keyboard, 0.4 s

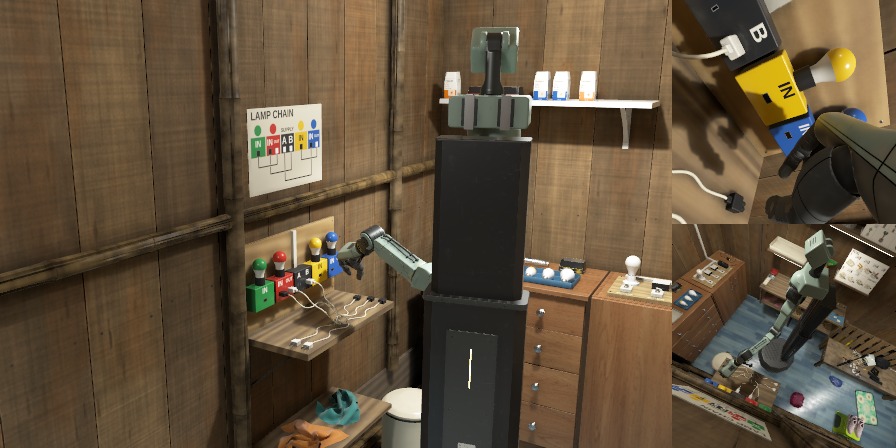R 63 729 2351, 20 85 49, -76 -18 62, 14, tips 20 33 149, 20 80 151, 8 52 89, -13 49 80. Base. Camera 843, 0 22 97, 100 0 0

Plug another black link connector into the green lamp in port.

> d8 f38 w21 i3 q10 l10
